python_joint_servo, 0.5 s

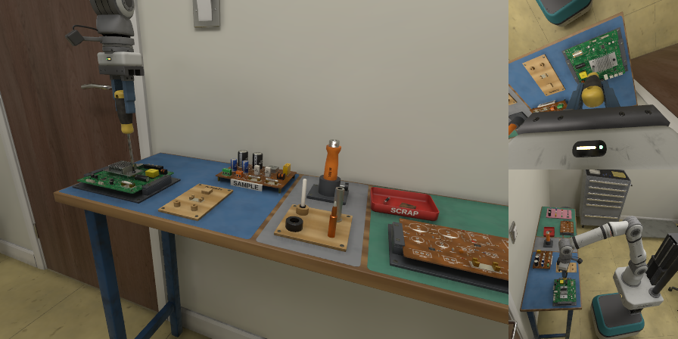R joints -3 22 91 0 68 24, 596 30 198, -1 0 -100, 36 93 0, 33. Torso joints 402. Base. Camera 11 -457 294, 91 26 -33, 28 -96 2
arm.servo_j([-0.055, 0.380, 1.588, 0.004, 1.184, 0.423])
arm.gripper.move(0.033)
torso.move(0.402)
base.move(0.000, 0.000, 0.000)

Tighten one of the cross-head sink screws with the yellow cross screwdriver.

arm.servo_j([-0.054, 0.380, 1.593, 0.009, 1.175, 0.978])
arm.gripper.move(0.024)
